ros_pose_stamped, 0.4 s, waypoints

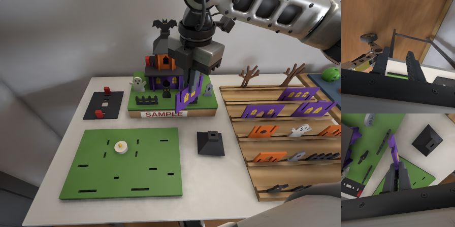R 399 -162 171, 0 -1 -100, -86 -50 0, 5. L 331 401 166, 0 0 -100, 97 -26 0, 34. Base. Head -17 50. Camera 114 -22 437, 61 -19 -77, -29 -96 0
right_pose: {position: {x: 0.3993, y: -0.1624, z: 0.1709}, orientation: {x: 0.867, y: -0.499, z: 0.002, w: 0.003}}
right_gripper: {position: 0.0045}
left_pose: {position: {x: 0.3309, y: 0.4006, z: 0.1664}, orientation: {x: -0.793, y: -0.609, z: -0.002, w: 0.001}}
left_gripper: {position: 0.0340}
base: {forward: 0.0000, left: 0.0000, turn_left: 0.000}
head: {pan: -0.296, tilt: 0.874}

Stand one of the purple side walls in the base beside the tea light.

right_pose: {position: {x: 0.3862, y: -0.0261, z: 0.1658}, orientation: {x: 0.954, y: -0.298, z: 0.001, w: -0.002}}
right_gripper: {position: 0.0003}
left_pose: {position: {x: 0.3310, y: 0.4005, z: 0.1668}, orientation: {x: -0.793, y: -0.609, z: -0.002, w: 0.001}}
